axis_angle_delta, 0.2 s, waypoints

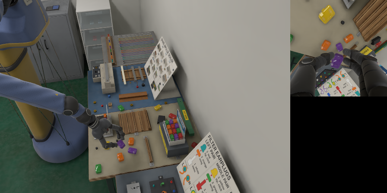R 700 -728 116, 52 6 -85, 55 74 39, 24, tips 0 -23 177, 15 21 178, -15 24 178. Base. Camera 889 -1562 1188, -2 74 -67, 100 0 -3

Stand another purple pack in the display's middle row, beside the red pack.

position: -2.8 2.5 0.8; rotation: 0.60 -0.37 -0.71 19.6; gripper: 0.9; thumb: 0.0 0.3 -0.1; index: 0.0 0.0 0.0; middle: 0.0 -0.4 -0.1
base: 0.0 0.0 0.0
